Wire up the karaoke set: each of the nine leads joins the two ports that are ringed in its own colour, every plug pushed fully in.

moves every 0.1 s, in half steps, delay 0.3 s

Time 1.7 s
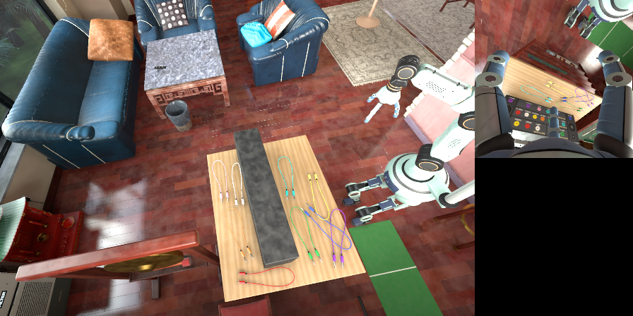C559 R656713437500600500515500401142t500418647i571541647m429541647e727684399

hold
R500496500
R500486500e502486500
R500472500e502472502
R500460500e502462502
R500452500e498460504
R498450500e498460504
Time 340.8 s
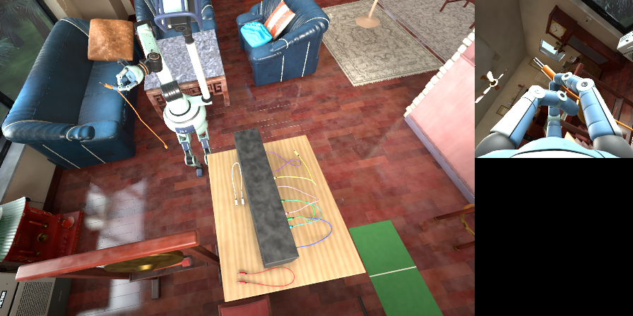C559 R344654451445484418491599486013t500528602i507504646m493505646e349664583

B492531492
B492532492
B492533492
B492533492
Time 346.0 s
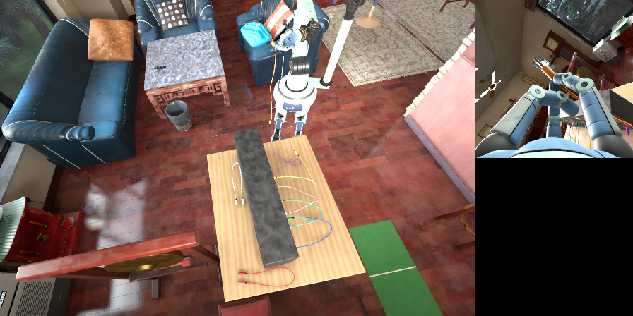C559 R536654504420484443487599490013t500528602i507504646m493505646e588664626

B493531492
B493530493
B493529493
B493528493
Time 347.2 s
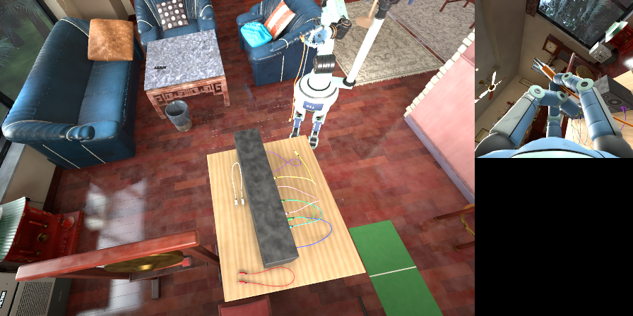C559 R571654506416484448486599491013t500528602i507504646m493505646e630664625

B495519495
B495518496
B496518496
B496517496
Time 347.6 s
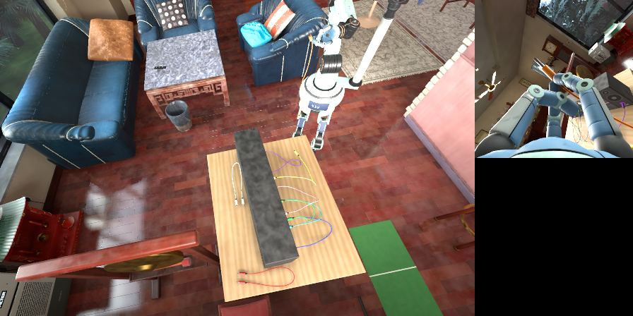C559 R580654506415484449486599491013t500528602i507504646m493505646e640664624

B496516496
B496514496
B497513497
B497512497
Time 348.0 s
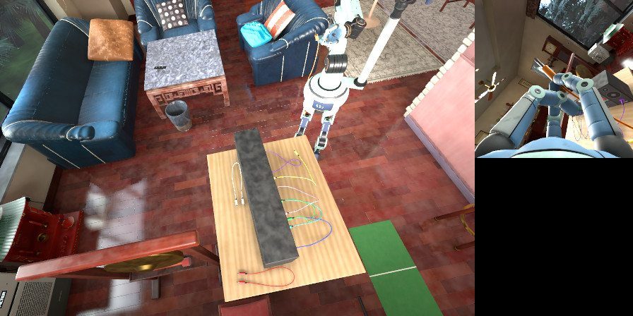C559 R587654506415484450486599492013t500528602i507504646m493505646e649664623

B497512497
B497511498
B498509498
B498508498
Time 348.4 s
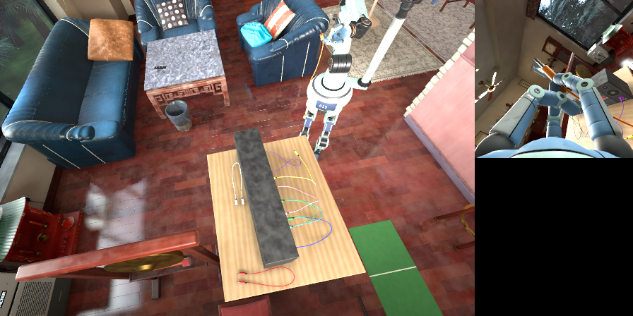C559 R592654507414484451486599492013t500528602i507504646m493505646e655664623

B498507498
B499505499
B499504499
B499504499
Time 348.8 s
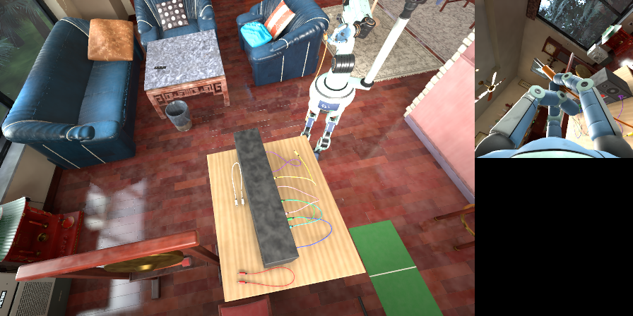C559 R596654506414484452486599492013t500528602i507504646m493505646e659664622

hold
hold
B500501499
B501503498
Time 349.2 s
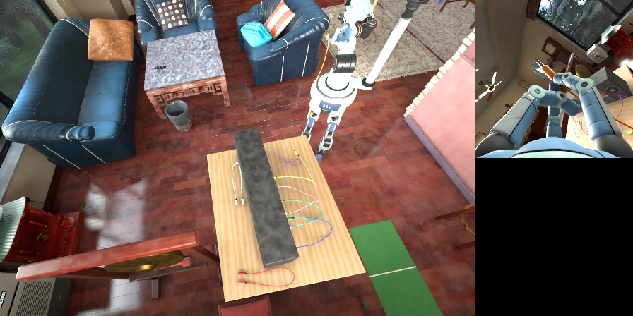C559 R597654506414484452486599492013t500528602i507504646m493505646e661664622

B503505495
B504507493
B505510490
B506513488
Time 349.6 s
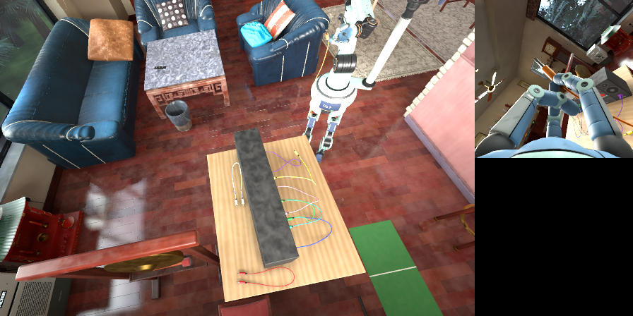C559 R598654506413484453486599492013t500528602i507504646m493505646e662664621

B507515486
B508517483
B509519481
B510521479
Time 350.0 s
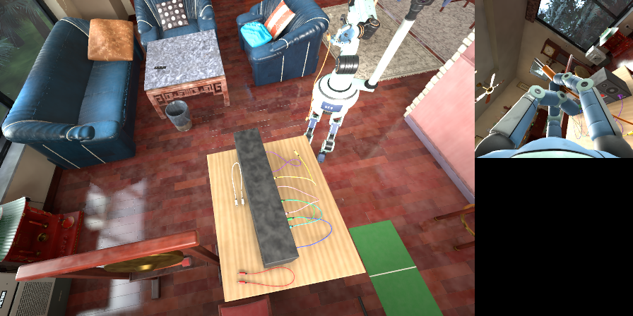C559 R599654504412484455486599492013t500528602i507504646m493505646e668664617

B511523477
B512524476
B514526474
B515528472
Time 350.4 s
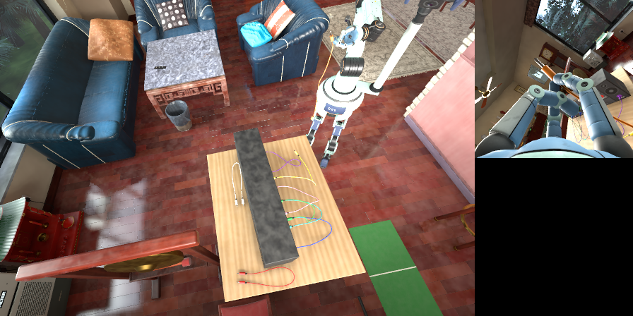C559 R602654501409484461485599493013t500528602i507504646m493505646e678664608

B515530470
B515532468
B516533467
B518534466
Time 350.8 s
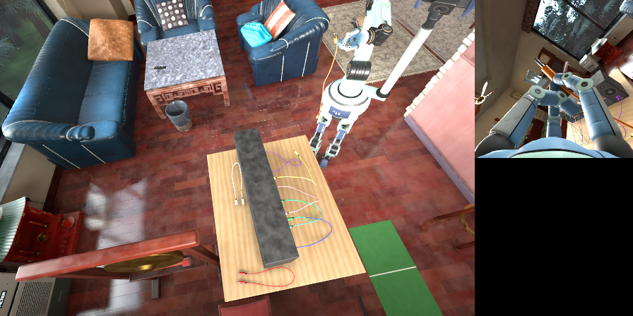C559 R606654495407484468485599495013t500528602i507504646m493505646e691664596

B519536465
B519537464
B518537463
B519537462
